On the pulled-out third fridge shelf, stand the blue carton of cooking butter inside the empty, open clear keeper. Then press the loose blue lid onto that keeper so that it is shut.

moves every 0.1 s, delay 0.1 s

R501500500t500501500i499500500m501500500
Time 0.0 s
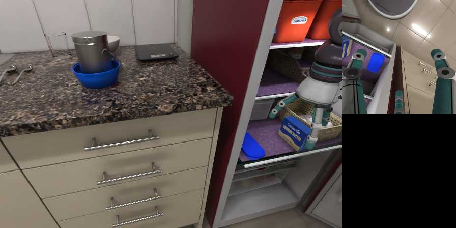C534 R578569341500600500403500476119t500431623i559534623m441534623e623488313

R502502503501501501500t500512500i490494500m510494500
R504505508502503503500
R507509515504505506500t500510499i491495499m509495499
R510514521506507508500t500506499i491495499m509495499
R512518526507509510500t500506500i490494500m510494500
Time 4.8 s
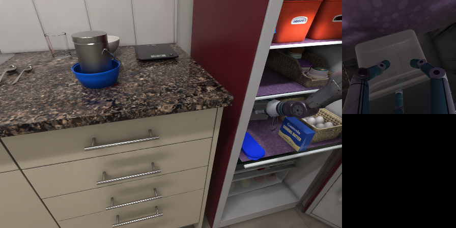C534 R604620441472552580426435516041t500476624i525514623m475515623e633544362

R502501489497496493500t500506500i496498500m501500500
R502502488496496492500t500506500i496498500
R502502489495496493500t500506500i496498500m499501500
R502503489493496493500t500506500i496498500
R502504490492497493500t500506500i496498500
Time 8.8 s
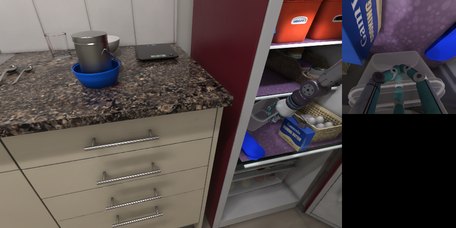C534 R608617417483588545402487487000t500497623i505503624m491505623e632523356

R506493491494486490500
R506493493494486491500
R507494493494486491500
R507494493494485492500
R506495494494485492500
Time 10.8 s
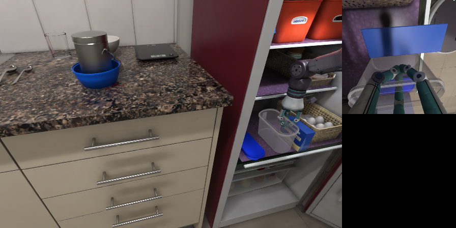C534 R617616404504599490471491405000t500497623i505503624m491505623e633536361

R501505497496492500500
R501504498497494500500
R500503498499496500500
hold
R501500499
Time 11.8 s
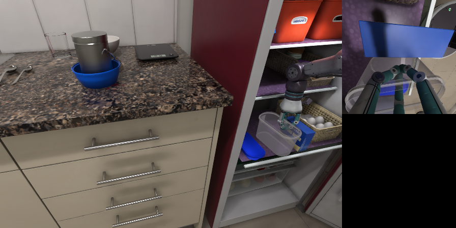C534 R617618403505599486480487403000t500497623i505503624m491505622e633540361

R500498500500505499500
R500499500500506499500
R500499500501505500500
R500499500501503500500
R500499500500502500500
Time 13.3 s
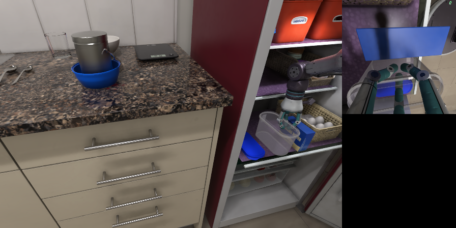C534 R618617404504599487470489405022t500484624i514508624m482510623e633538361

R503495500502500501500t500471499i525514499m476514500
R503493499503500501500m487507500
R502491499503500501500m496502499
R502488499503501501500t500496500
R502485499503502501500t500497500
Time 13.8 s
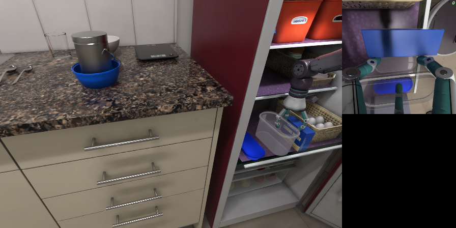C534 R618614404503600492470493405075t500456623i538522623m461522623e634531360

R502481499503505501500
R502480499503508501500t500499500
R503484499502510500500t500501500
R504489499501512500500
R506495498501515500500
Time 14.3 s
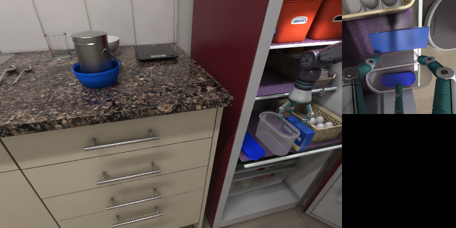C534 R619605404501600496456497410076t500455623i539522623m461522623e636523357

R507498499501517500500
R508499499501518500500
R508500499501518500500
R508500499501518500500
R508500499501518500500
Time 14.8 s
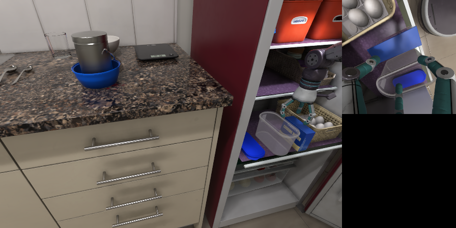C534 R623605404501600498428499430076t500455623i539522623m461522623e638520357

R508500499501518500500
R507499499501518500500
R507499498500518500500
R508500499500518500500
R508500499501516500500
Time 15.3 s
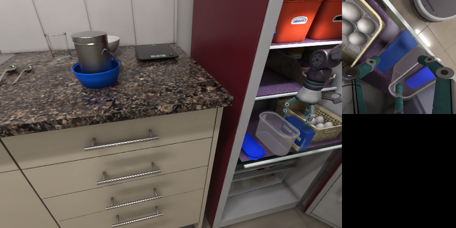C534 R627605404500600499409500459076t500455623i539522623m461522623e640519357

R507500499501514500500
R505499499501511500500
R503499499500507500500
R502499499500504500500
hold
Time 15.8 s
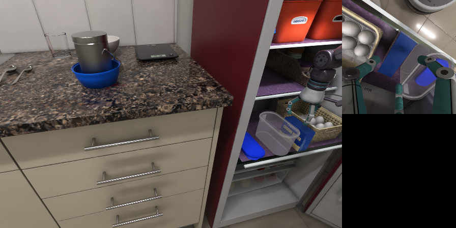C534 R629605404500600500403500475076t500455623i539522623m461522623e641518356

hold
R501505500
R501511501500501500500
R501516501500502500500
R501519500
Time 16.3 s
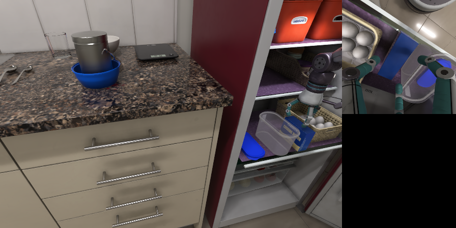C534 R629610404500600500403500477076t500455623i539522623m461522623e641521358

R501517500
R501513500
R501507500
R501502499
hold
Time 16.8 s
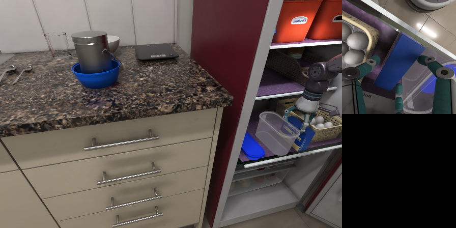C534 R629616404500600500403500477076t500455623i539522623m461522623e641524359

hold
Rt500506500i495497500m506497500
Rt500512500i490494500m511494500
Rt500512500i490494500m511494500
Rt500512500i490494500m510494500
Rt500500501i489494500m499500500
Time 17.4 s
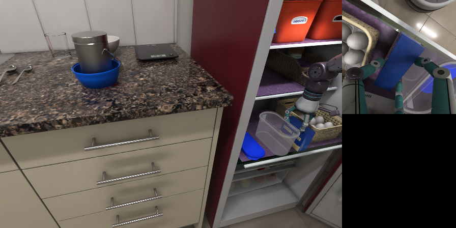C534 R629616404500600500403500477056t500465623i531518623m470517623e641524359

Rt500499500i489494500
Ri488493499
Rt500507498i496498498m505497499
Rt500513497i494496496m512493497
Rt500517496i488493494m516491496
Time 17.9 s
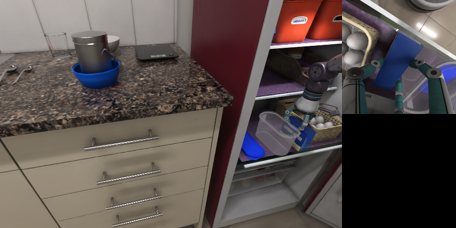C534 R629616404500600500403500478052t500464623i525514624m471517623e641524359

R501498499
R501492499i489493496m510494497
R501484500i491493496
R501473500i492493497m507495498
R501463500i492493497m507495498
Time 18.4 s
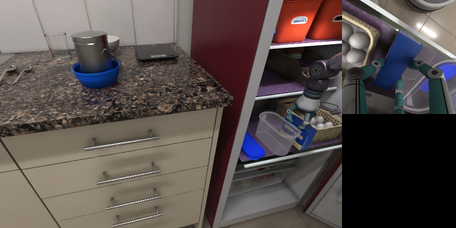C534 R629612404500600500403500477046t500464623i522513622m476514622e641520358

R501455499i492493497m507494498
R500452499i493492496m507494497
R500455500i493492496m506494497
R499461499i493491496m506493497
R493471498i494491497m506493497
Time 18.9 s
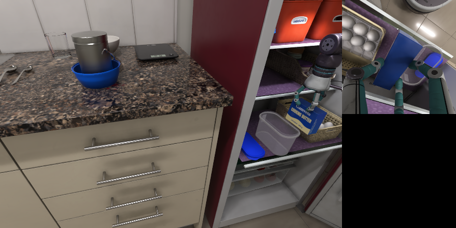C534 R629589404500600500403500477045t500464623i522513622m476514622e642509352

R485481498500499500500i494491497m506493497
R475491497i495490497m505493497
R467498495500498500500i495490497m505493498
R464502494500498500500i495490497m505493498
R466503495500498500500i495489497m504493498
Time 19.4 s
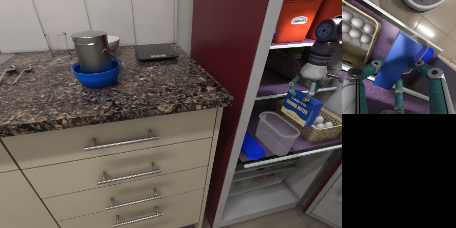C534 R616583402500600500403500475045t500464623i522513622m476514622e635511350

R474503496i495489497m504492498
R483502497i496489497m504492498
R493500498i496489497m504492498
Ri496489497m504492498
R501498499i496489497m503492498
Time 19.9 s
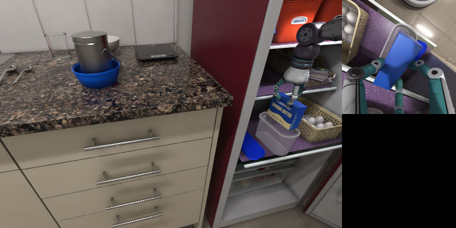C534 R605585401500600500403500474046t500464623i522513622m476514622e630514350

R501497499500499500500i496489497m503492498
Ri496490497m503491498
R501498499i496490497m503491498
R501499499i496490497m503491498
R501503499i496490497m502491498
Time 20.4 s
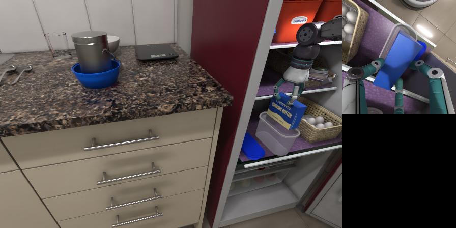C534 R605585401500600500404500473046t500464623i522513622m476514622e630514351

R500508498i496490497m502490498
R500515498501501500500i496490497m502490498
R500520498i496490497m502490498
R501525499i496490497m502490498
R501528499500500500500i495490497m502490498
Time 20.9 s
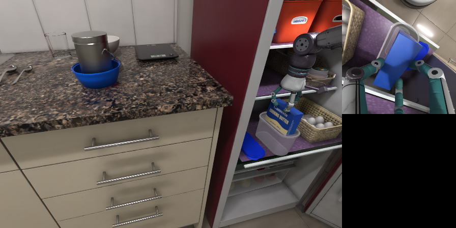C534 R605595401500600500403500474046t500464623i522513622m476514622e629517352

R501529499i495490497m502490498
R501528499i495490497m502490498
R501524499i495490497m502490498
R501519499i495490497m502490498
R501513499i495490497m502490498
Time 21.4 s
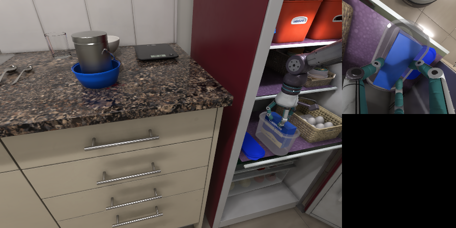C534 R605610400500600500403500474046t500464623i522513622m476514622e627525355

R501508500i495490497m502490498
R501503499i495490497m502490498
Ri495490497m502490498
R501498499i495490497m502490498
Ri495490497m502491498
R501499500t500512497i495494498m501493498
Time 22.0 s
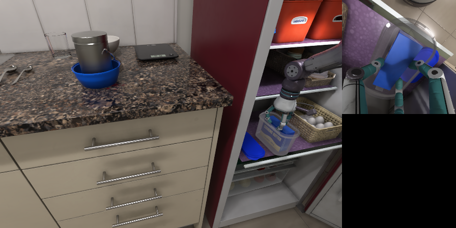C534 R605613400500600500403500474046t500464623i522513622m476514622e627527356

R501498500t500504500i499497500m500498500
R501496499t500499500i501501500m499501500
R501494499t500497500i503502500m497502500
R501492499t500495500i504503500m496503500
R501491499t500485500i518511501m484509501
R501491500t500475500i528516501m474515502
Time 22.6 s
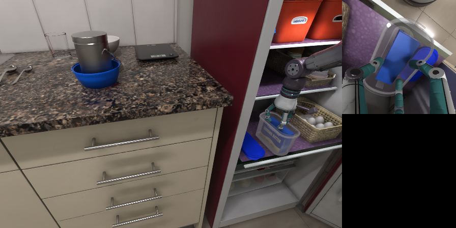C534 R605610400500600500403500474054t500460624i526515623m472516622e627525355

R501489499500501500500t500470498i528516500m473516501
R501489498500503500500t500467496i528516497m473516498
R500492498500507500500t500482495m484509496
R499494497500510500500t500501500i505503499m496502499
R499495496500512500500t500507501i499499500m501499500
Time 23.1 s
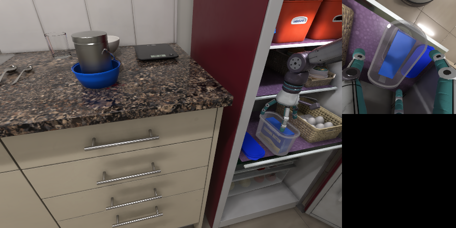C534 R604605400500600500402500481119t500428621i560534622m441534622e627522354

R500496496500512500500i497498501m502499501
R500496496500510500500
R500497497500508500500
R500498498500505500500
hold
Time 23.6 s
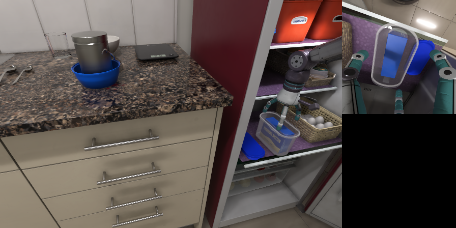C534 R604604398500600500400500500118t500434623i557533623m443533623e627520353

hold
hold
R498499499500503500500
R494499498500507500500
R489500496500511500500
R486500496500515500500
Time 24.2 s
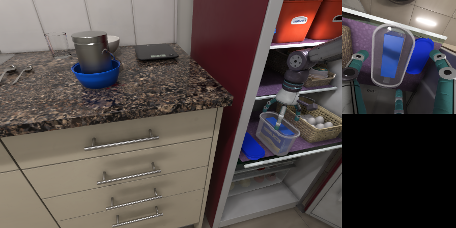C534 R602604398500600500400500507118t500434623i557533623m443533623e626521352

R484499496500517500500
R483499495500518500500
R483499495501518500500
R483500495501518501500
R484501495500519500500
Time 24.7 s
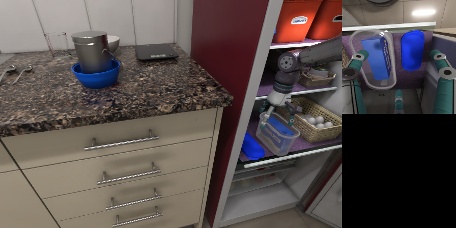C534 R592604395500600500408500539118t500434623i557533623m443533623e620524351

R484503496500519500500
R486510497500518500500
R488517496500517500500
R492525497501516501500
R497533499501514501500
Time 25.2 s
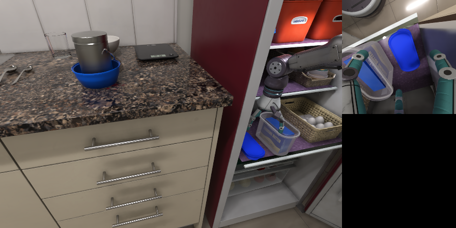C534 R584610393500600500427500568118t500434623i557533623m443533623e616532351

R500538500500512500500
R501539500500511500500
R502532499500509500500
R502521499501506501500
R501510500
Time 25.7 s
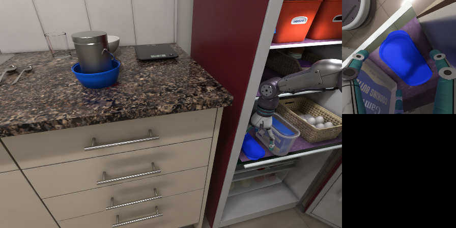C534 R584629393500600500442501582118t500434623i557533623m443533623e614545353

hold
R501499499500500500500
hold
R501499500
R501503500
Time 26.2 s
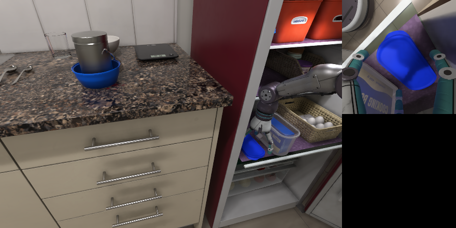C534 R584631393500600500443500582118t500434623i557533623m443533623e614546353

R501507500
R501511500
R501512500
R501510500
R501506500
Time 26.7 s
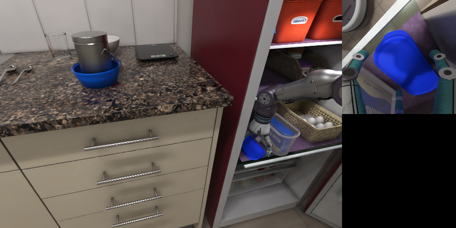C534 R584636394500600500443500582118t500434623i557533623m443533623e614551353

R501503500
hold
hold
hold
Rt500512501i489494500m510494500
hold
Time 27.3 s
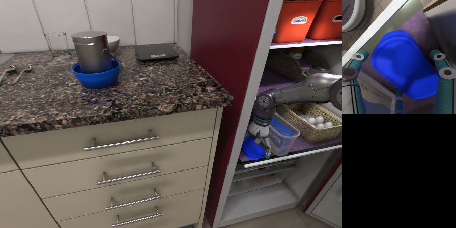C534 R584637394500600500443500582112t500437623i554531623m445532624e614552353

Rt500510500i490494500m509495499
Rt500499500i497498501m501499500
Rt500501502i490494503m507496503
Rt500507502i483490503m513493503
R501496499t500509502i483490502m515492502
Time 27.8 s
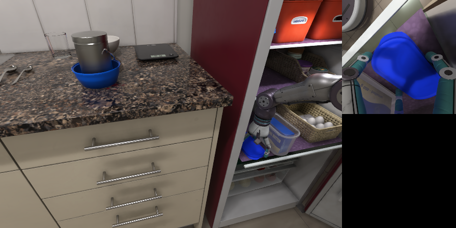C534 R584637394500600500443500582101t500443624i550529624m450529624e614552353

R501489499
R501480499i483490502
R502471499
R502462498
R501455498
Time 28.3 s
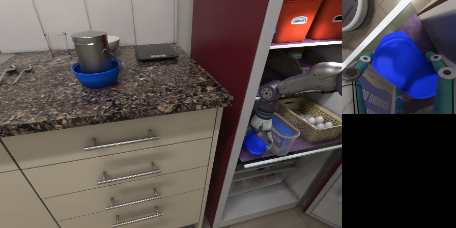C534 R584625394500600500443500582100t500444625i550529624m451528624e615540352

R502453498
R506455499499500499500
R512462501
R518473503498500499500m514493502
R526484504497500498500m514493502
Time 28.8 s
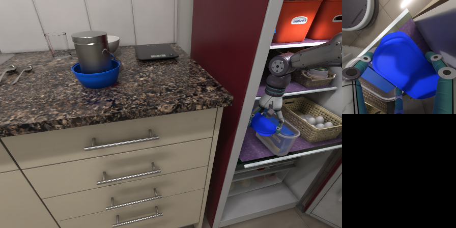C534 R589604394501600499443501582100t500444625i550529624m451528624e619525350

R534493506496500498500i482489501m514493501
R539498507496500498500i482489501m514494501
R538501507496499499500i482489501m514494501
R532502505496499499500i483489501m514494501
R523502503497500499500m514494501
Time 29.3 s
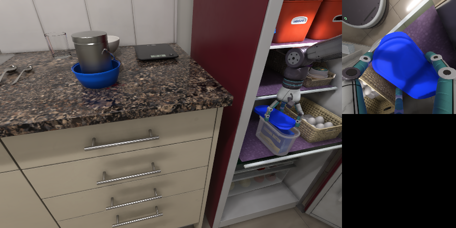C534 R607602398504600492442509581100t500444625i550529624m451528624e628523355

R513501502m514494501
R505500500499500500500i483489501m515494501
Ri483489501m515494501
Ri483489501m515494501
Ri483489501m515494501
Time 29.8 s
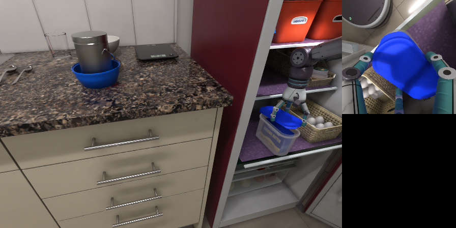C534 R611603398505599490443511581100t500444625i550529624m451528624e630524356

R500501499500502500500i483489501m515494501
R499504497500505499500t501507500i483489501m515494501
R499506497500506499500t501507500i483489501m515495501
R500506498i483489501m515495501
R502504498t501507501i483489501m515495501
R503502495t501507501i483489501m515495501
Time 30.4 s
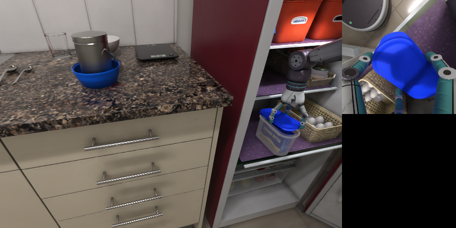C534 R610606398505599489448512585100t500444624i550529624m451528624e629525356

R503500494t501507501i483489501m515495501
R502500494t501507501i483489501m515495501
R502501495t501507501i483489501m515495501
R502502496t501507501i482488501m515495501
R502504497502500501500t501506501i482488501m515495501
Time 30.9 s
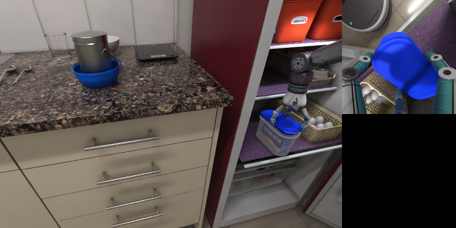C534 R611607395505599490448511585100t500444624i550529624m451528624e630522355

R502505497505500502500t501506501i483488501m515495501
R502504497505500502500t501506501i483488502m515495502
R501502497503500501500t501507501i483488502m515496502
R501500499t501506501i483488502m515496502
Rt501506501i481487501m515496501
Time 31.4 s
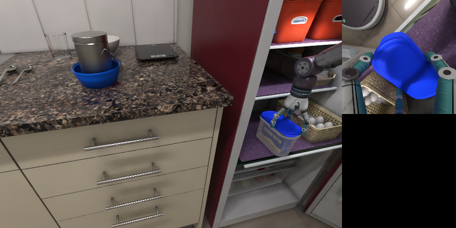C534 R611609394502600496448505585100t500444624i550529624m451528625e630519354

Rt501506501i481488501m515496501
Rt501503501i491494502m507498501
Rt500501500i500500501m499500500
Rt500498500i502501500m498501500
Rt500496500i502501500m497502500
Rt500497500
Rt500497500
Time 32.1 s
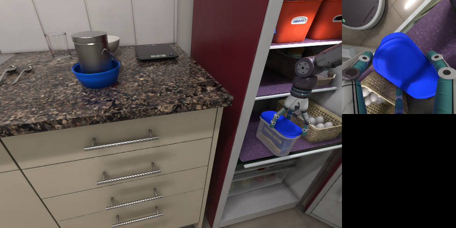C534 R611609395502600495448505585107t500440625i553531624m448530624e630519354

Rt500497500
Rt500498499i501500500m499501499
R501496499t500499499m498501499
R501491499t500499499
R499488500501498501500
R496490503501495501500
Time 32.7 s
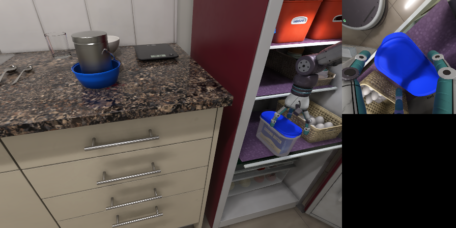C534 R611606395502600496447504585112t500437623i554531624m446531624e630517353

R493494506500491501500
R490497508500488501500
R487499509500487501500
R486500508500487501500
R487502504500489501500
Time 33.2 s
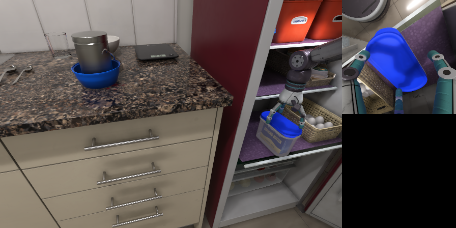C534 R605604399502600497430504572112t500437623i554531624m446531624e627523354

R487504499500493501500
R490505497500497500500
R495504497
R498504499
R500503500501502500500
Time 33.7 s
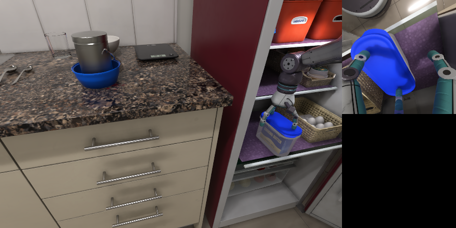C534 R600607398502600497426504567112t500436623i554531624m446531624e624526354

R501502500501504500500
R501502501500505500500
R500501501500506500500t500501500
R501502501501506500500m499500500
R502502501501506500500
